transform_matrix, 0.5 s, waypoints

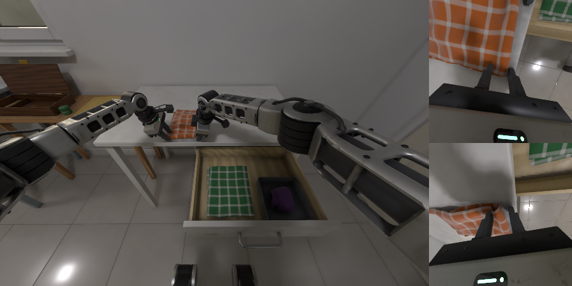R 604 70 163, 26 26 -93, -96 0 -27, 33. L 603 208 163, 26 -26 -93, -96 0 -27, 33. Base. Head 0 45. Camera 122 0 592, 71 0 -71, 0 -100 0
right matrix: 0.073 -0.962 0.264 0.604 -0.967 -0.004 0.256 0.070 -0.245 -0.274 -0.930 0.163; gripper: 0.033
left matrix: -0.071 -0.962 0.264 0.603 -0.966 0.000 -0.259 0.208 0.249 -0.273 -0.929 0.163; gripper: 0.033
base: 0.000 0.000 0.000
head: 0.001 0.783

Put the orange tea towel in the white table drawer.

right matrix: 0.073 -0.962 0.264 0.618 -0.967 -0.004 0.255 0.071 -0.244 -0.274 -0.930 0.158; gripper: 0.011
left matrix: -0.073 -0.960 0.270 0.617 -0.966 0.001 -0.259 0.209 0.248 -0.279 -0.928 0.158; gripper: 0.012
head: 0.002 0.781
